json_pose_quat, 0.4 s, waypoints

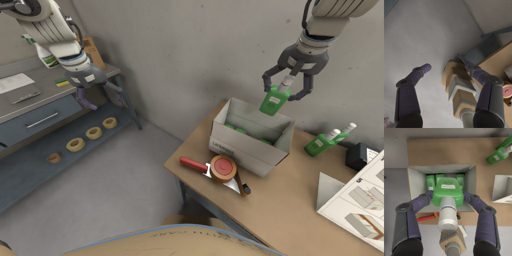R 465 -243 338, 29 -14 -95, -55 -83 -5, 53, tips 0 -35 146, 0 35 146. L 441 333 280, 16 7 -98, 38 -92 0, 70, tips 0 44 146, 0 -43 146. Base. Head 4 48. Camera 97 6 563, 66 5 -75, 7 -100 0
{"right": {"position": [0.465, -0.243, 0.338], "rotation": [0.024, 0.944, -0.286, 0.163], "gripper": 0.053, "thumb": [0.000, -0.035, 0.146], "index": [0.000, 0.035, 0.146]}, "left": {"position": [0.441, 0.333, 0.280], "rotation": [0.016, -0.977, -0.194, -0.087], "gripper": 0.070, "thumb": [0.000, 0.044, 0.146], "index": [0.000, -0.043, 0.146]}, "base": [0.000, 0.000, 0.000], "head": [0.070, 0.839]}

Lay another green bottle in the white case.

{"right": {"position": [0.466, -0.241, 0.335], "rotation": [0.042, 0.955, -0.241, 0.167], "gripper": 0.039, "thumb": [0.000, -0.012, 0.140], "index": [0.000, 0.001, 0.135]}}
